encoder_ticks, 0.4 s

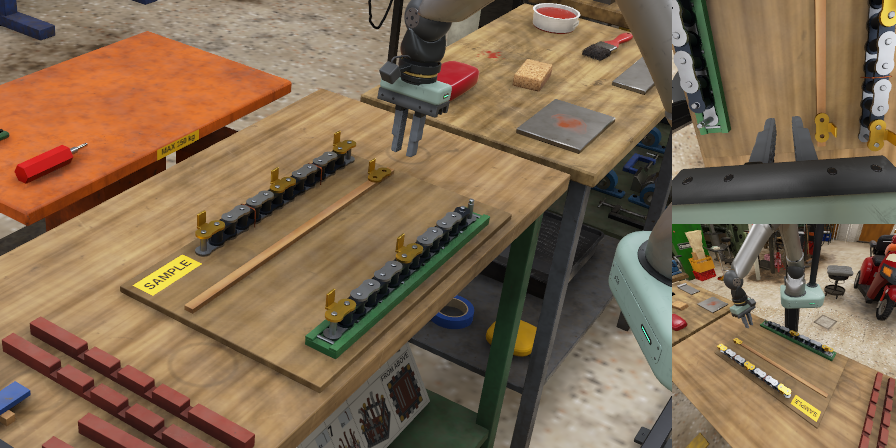R joints 21 30 -22 105 23 50 -108, 450 -285 120, 7 10 -99, 80 -60 0, 18. Torso joints 543. Camera 727 1237 887, -10 -85 -52, -99 7 8
2287,2384,1802,3248,2311,2613,815,18,543

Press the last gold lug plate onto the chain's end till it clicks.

2309,2517,1778,3071,2275,2653,843,18,543
